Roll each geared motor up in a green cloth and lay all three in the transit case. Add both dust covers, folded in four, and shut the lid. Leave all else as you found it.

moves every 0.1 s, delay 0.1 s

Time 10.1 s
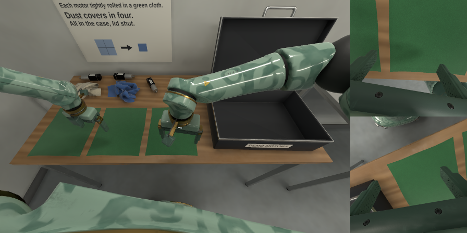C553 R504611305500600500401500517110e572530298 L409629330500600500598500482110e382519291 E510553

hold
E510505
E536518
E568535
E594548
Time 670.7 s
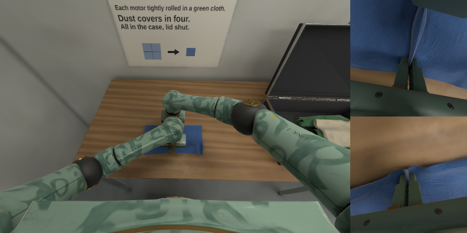C554 R497657341500600500600500498003e550573301 L497655315500599512600500498005e434604273 E500554

hold
hold
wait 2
R501498499 L499498499
R501492499 L499492499
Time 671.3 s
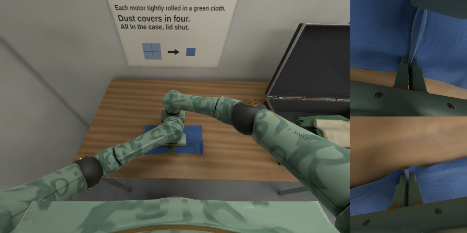C554 R497657341500600500600500498003e550573301 L497655315500599512600500498004e434603273 E500554

R501487500 L500488500
R500484500 L500485500500500499500
R500480499 L500480500
R500475499 L500476500
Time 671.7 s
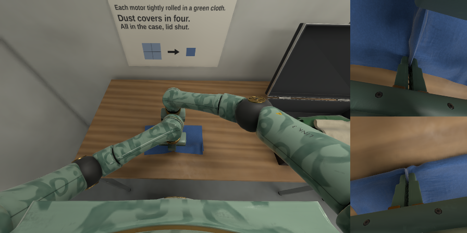C554 R498652341500600500600500498003e553570302 L497650314501599511600500498004e434603273 E500554

R500473499 L500474500
R501473500 L500473500
R500473499 L500473500
R500473499 L501473500
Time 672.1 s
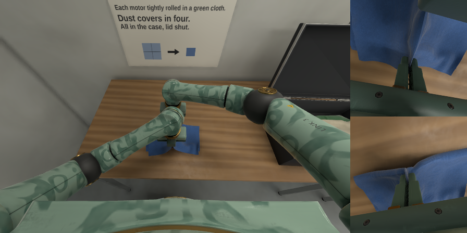C554 R498641341500600500600500498003e557565304 L497639314501599512600499498004e434602275 E500554

R499472499 L501472501e499486518
R499471499 L500471501e493476527
R500471500 L499471500e488468533
R500472500 L499472500e489467531
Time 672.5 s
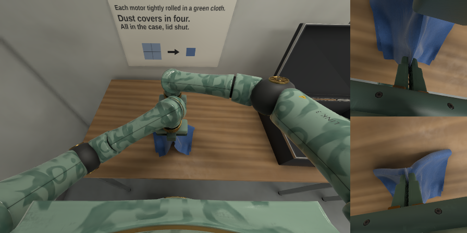C554 R498629341500600500600500498003e560558307 L497627315501599512600499498004e433596283 E500554

R500471499 L500471500e491465530
R501472499500501500500 L499472500e493467525
R503479499500505500500 L497479501499504501500
R505486500500509500500 L496486502499509501500
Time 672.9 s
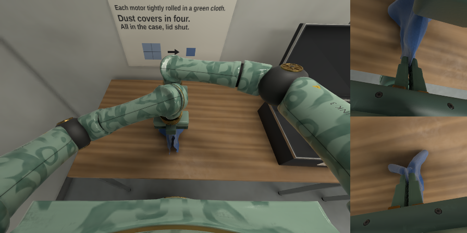C554 R498617341500600500600500498003e562551308 L497615315501599512600499498004e429582295 E500554

R505491500500511501500 L495491502499512501500
R505491500500511501500e507489501 L495491503500512501500
R506491501500512501500 L495491502500511501500
R507490501500512501500 L495490502500511501500e493488506
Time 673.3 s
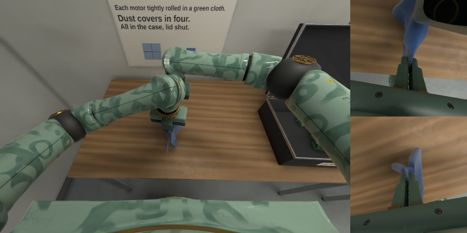C554 R500612341499600501599501483003e565547309 L495610316501599511598501482004e427578297 E500554

R506490499500511501500 L496490503500512501500e493488506
R506491499500511501500 L496490504500512501500
R506491499500512501500 L496491503500512500500
R506490499500512500500 L495491503501512500500
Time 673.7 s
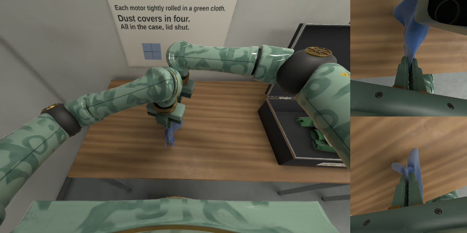C554 R503608341497600501594503466003e569543309 L493606317501599511594502466004e425574299 E500554

R505490499500512500500 L495491503501511501500
R505490499500511501500 L495490503500511501500
R505491498500511501500 L496490504500512501500e494488505
R506491498500512501500 L497491505500512501500
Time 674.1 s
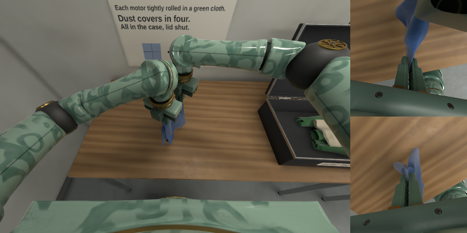C554 R505604341497600502587504450003e572540309 L491602319503599511587503450004e423572300 E500554

R505490498500512501500 L496491505501512501500
R505490498500511501500 L496490504501511500500
R505490498500511500500 L496490504501511500500
R505491497501512500500 L496491505500512501500
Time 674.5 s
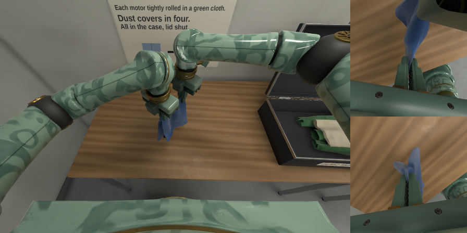C554 R507600340496600503577505436003e575536308 L490598320504599512577505436004e421568301 E500554

R504491497501512500500 L496491506500512501500e496489503
R504490497500511501500 L497490506501511500500
R504490497500511501500 L497490506501511500500
R504490496501512501500 L498491505501512501500
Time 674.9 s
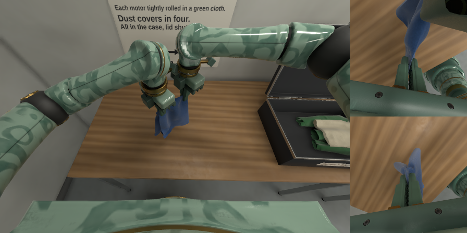C554 R509596339496600505565506424003e577532308 L488595323505599512565506424004e419565302 E500554

R504490496501512500500 L498490506501512501500
R504491497500512500500 L498491505501512500500
R503492497500511500500 L497492506501511500500
R502493496501511501500 L498493506501511500500e497493502
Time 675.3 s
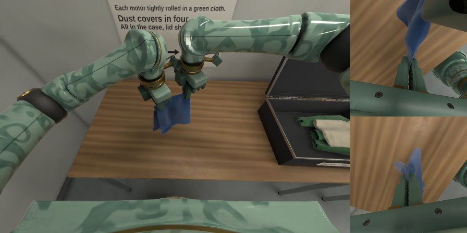C554 R511592338496600506550507414003e579528307 L487591326506599512550507414004e419564302 E500554

R503494496501512501500 L498494506501512501500
R503494496501512500500 L498494506501512501500
R503494496500511500500 L499494506501511500500
R502494496500511500500 L499494506501512500500
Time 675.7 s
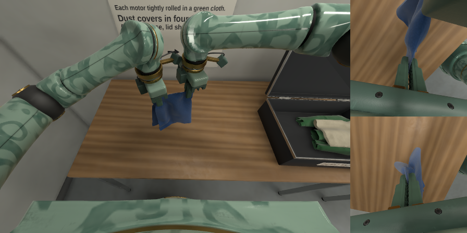C554 R512590336497600509535509407003e581524306 L486588328507599512535509407004e418561303 E500554

R502496496501512500500 L499496507501512500500e498497501
R502498495501512500500 L499499507501512500500
R501499495501511500500 L499500507501511500500
R501499496501511500500 L500499506501511500500
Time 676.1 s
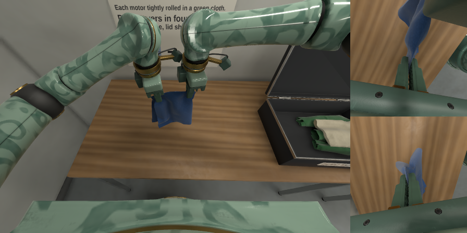C554 R513588335498599510518510402003e581521305 L486586331509599512518510402004e418561303 E500554

R501500496501512500500 L500499506501512500500
R501500496501511500500 L500500506501511500500
R501499497500507500500 L500500504501507500500
R500499498
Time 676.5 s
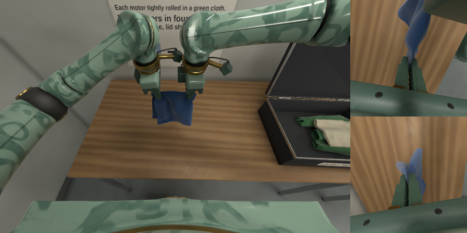C554 R513588333500599512501512401003e581518305 L486586334511599511502511401004e419563303 E500554

hold
hold
hold
hold
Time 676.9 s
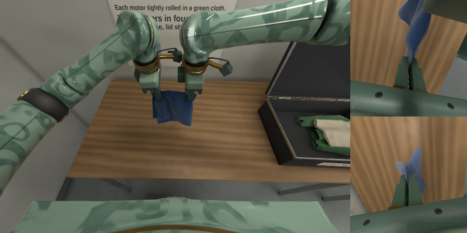C554 R514588333501599511499511401003e581518305 L486586335511599511499512401004e420563303 E500554

hold
hold
hold
hold
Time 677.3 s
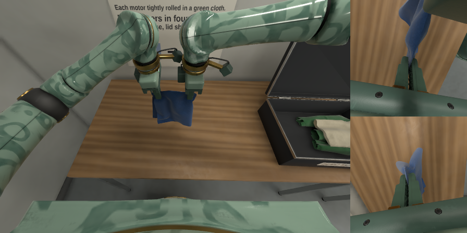C554 R513588333500599511499511401003e581518305 L486586335511599511499512401004e420563303 E500554

hold
hold
hold
hold
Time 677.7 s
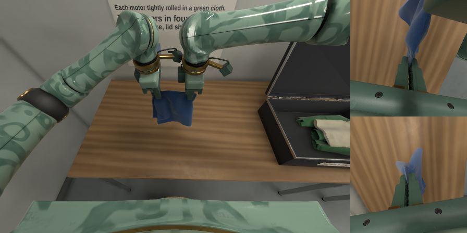C554 R513588333500599511499511401003e581518305 L486586335511599511499512401004e420563303 E500554

hold
B500497500
B500492500
B500487500
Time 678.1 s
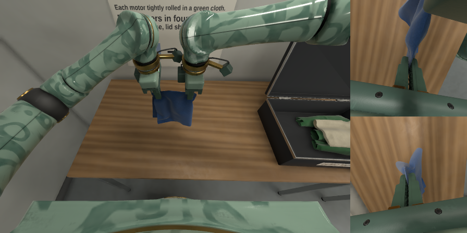C554 R514588333501599511499511401003e581518305 L486586335511599511499512401004e420563303 E500554

B500481499
B501475499
B501470500
R501500500 B501465500
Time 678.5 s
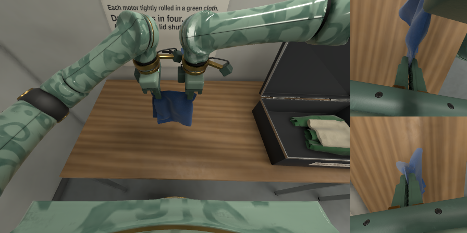C554 R514588333501599511499511401003e579518305 L486586335511599511499512401004e418563303 E500554

B500460499
B500455499
B501452499
B501448499
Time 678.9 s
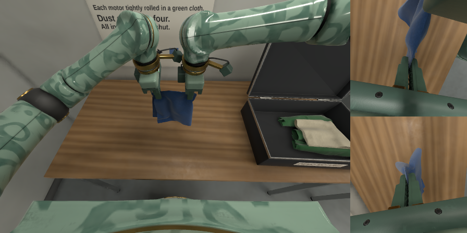C554 R514588333501599511499511401003e578518305 L486586335511599511499512401004e417563303 E500554

B501445499
B501442499
B501440498
B501438498
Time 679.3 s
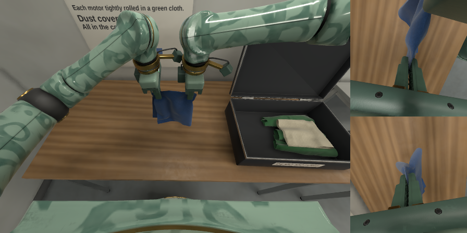C554 R514588333501599511499511401003e578518305 L486586335511599511499512401004e416563303 E500554

B501437499
B501436499
B501436499
B501437499
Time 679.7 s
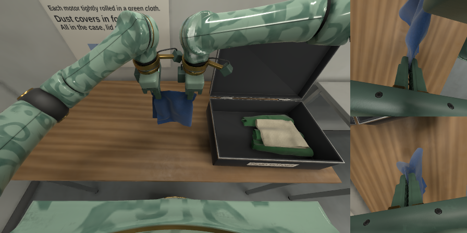C554 R514588333501599511499511401003e577518305 L486586335511599511499512401004e416563303 E500554

B501438498
B501439498
B501442499
B501444499
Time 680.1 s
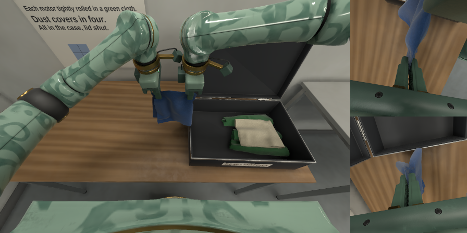C554 R513588333500599511499511401003e577518305 L486586335511599511499512401004e416563303 E500554

B501446499
B501451499
B500455499
B500459499
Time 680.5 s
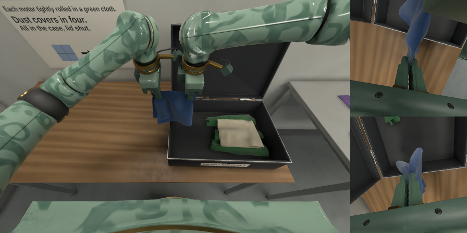C554 R513588333500599511499511401003e578518305 L486586335511599511499512401004e417563303 E500554

B501463499
B501468499
B500473499
B500479500
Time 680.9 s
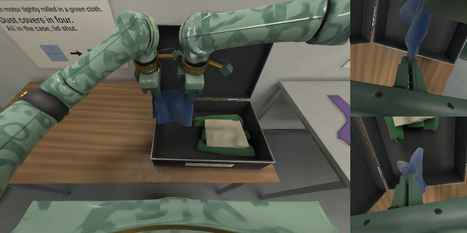C554 R513588333500599511499511401003e579518304 L486586335511599511499511401004e417563303 E500554

B500485500
B500491500
hold
hold
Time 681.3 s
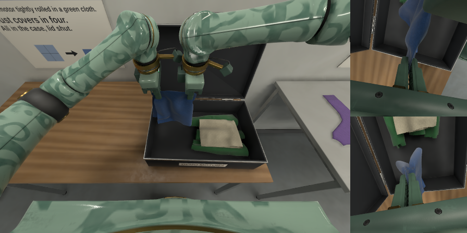C554 R513588333500599511499511401003e580518305 L486586335511599511499512401004e419563303 E500554

hold
hold
hold
hold
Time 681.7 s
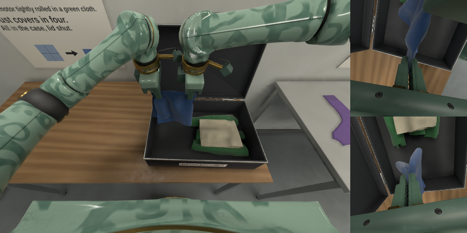C554 R514588333501599511499511401003e581518305 L486586335511599511499512401004e420563303 E500554

hold
hold
hold
hold
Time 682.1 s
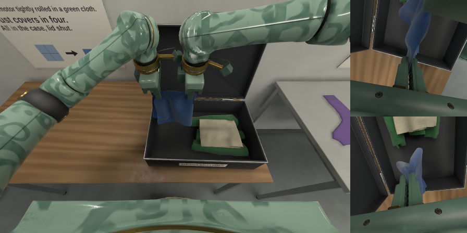C554 R514588333500599511499511401003e581518305 L486586335511599511499512401004e420563303 E500554

hold
hold
hold
R499503505502501501500 L499503506502501501500
R497507512504501501500 L498507513504502501500e502506498
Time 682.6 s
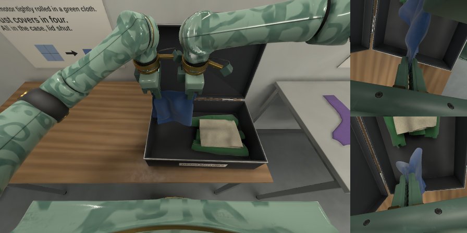C554 R513588333500599512499512401003e581518305 L486586335511599512499512401004e420563303 E500554

R497508515504501501500 L498509516504502501500e501505498
R497509515505502502500 L497509517505502501500
R497514515505501502500 L498514517505501501500
R499520516505500501500 L499520516505500501500
